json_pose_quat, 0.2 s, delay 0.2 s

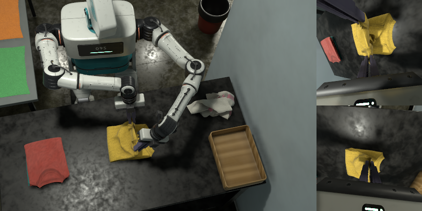R 435 113 113, 21 6 -98, -1 100 6, 7. L 573 125 111, 2 -45 -89, 0 89 -45, 7. Base. Camera 1182 7 1882, -41 12 -90, 13 99 7
{"right": {"position": [0.435, 0.113, 0.113], "rotation": [0.104, 0.000, 0.994, 0.030], "gripper": 0.007}, "left": {"position": [0.573, 0.125, 0.111], "rotation": [0.012, -0.004, 0.972, -0.234], "gripper": 0.007}, "base": [0.000, 0.000, 0.000]}

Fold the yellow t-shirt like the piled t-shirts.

{"right": {"position": [0.435, 0.140, 0.075], "rotation": [0.104, 0.002, 0.994, 0.043]}, "left": {"position": [0.573, 0.151, 0.074], "rotation": [0.005, -0.003, 0.971, -0.238], "gripper": 0.006}}
